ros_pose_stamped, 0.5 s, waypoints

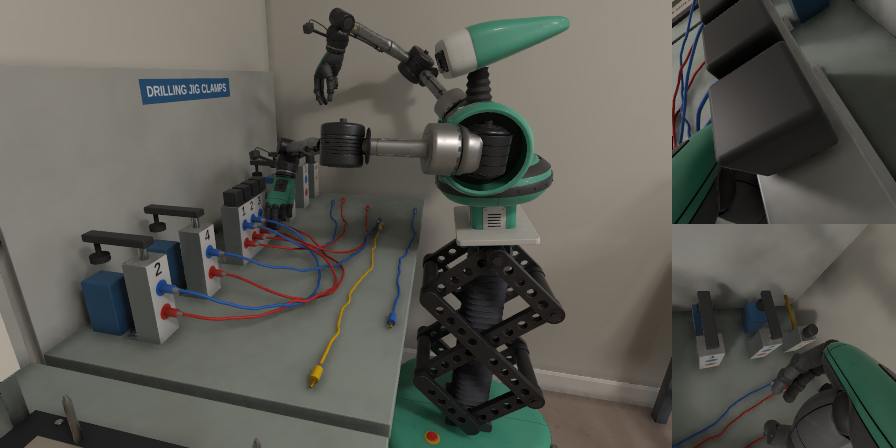R 483 -144 1246, -15 24 -96, 69 -67 -28, 25, tips 15 27 124, 24 67 125, 6 67 125, -10 40 66, -21 39 59. L 576 92 910, 12 -18 -98, 7 -98 19, 9, tips 13 -36 123, 22 -61 126, 5 -59 125, -10 -41 58, -22 -40 54. Base. Camera 146 1087 1310, 23 -91 -35, -97 -24 0
right_pose: {position: {x: 0.4828, y: -0.1436, z: 1.2460}, orientation: {x: -0.915, y: -0.379, z: 0.026, w: 0.140}}
right_gripper: {position: 0.0250}
right_thumb: {thumb_x: 0.0150, thumb_y: 0.0268, thumb_z: 0.1245}
right_index: {index_x: 0.0239, index_y: 0.0669, index_z: 0.1254}
right_middle: {middle_x: 0.0064, middle_y: 0.0667, middle_z: 0.1252}
right_ring: {ring_x: -0.0097, ring_y: 0.0403, ring_z: 0.0660}
right_little: {little_x: -0.0212, little_y: 0.0388, little_z: 0.0595}
left_pose: {position: {x: 0.5763, y: 0.0923, z: 0.9103}, orientation: {x: 0.993, y: 0.042, z: 0.055, w: 0.095}}
left_gripper: {position: 0.0093}
left_thumb: {thumb_x: 0.0132, thumb_y: -0.0358, thumb_z: 0.1235}
left_index: {index_x: 0.0218, index_y: -0.0613, index_z: 0.1257}
left_middle: {middle_x: 0.0048, middle_y: -0.0587, middle_z: 0.1252}
left_ring: {ring_x: -0.0103, ring_y: -0.0414, ring_z: 0.0584}
left_little: {little_x: -0.0219, little_y: -0.0404, little_z: 0.0536}
base: {forward: 0.0000, left: 0.0000, turn_left: 0.000}

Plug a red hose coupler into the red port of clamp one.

right_pose: {position: {x: 0.4817, y: -0.1435, z: 1.2466}, orientation: {x: -0.915, y: -0.379, z: 0.026, w: 0.139}}
right_gripper: {position: 0.0248}
right_thumb: {thumb_x: 0.0150, thumb_y: 0.0269, thumb_z: 0.1245}
right_index: {index_x: 0.0239, index_y: 0.0668, index_z: 0.1254}
right_middle: {middle_x: 0.0064, middle_y: 0.0670, middle_z: 0.1253}
right_ring: {ring_x: -0.0098, ring_y: 0.0403, ring_z: 0.0657}
right_little: {little_x: -0.0207, little_y: 0.0388, little_z: 0.0588}
left_pose: {position: {x: 0.5748, y: 0.0929, z: 0.9120}, orientation: {x: 0.993, y: 0.043, z: 0.054, w: 0.094}}
left_gripper: {position: 0.0253}
left_thumb: {thumb_x: 0.0152, thumb_y: -0.0270, thumb_z: 0.1244}
left_index: {index_x: 0.0242, index_y: -0.0675, index_z: 0.1257}
left_middle: {middle_x: 0.0066, middle_y: -0.0669, middle_z: 0.1249}
left_ring: {ring_x: -0.0103, ring_y: -0.0404, ring_z: 0.0645}
left_little: {little_x: -0.0213, little_y: -0.0389, little_z: 0.0590}
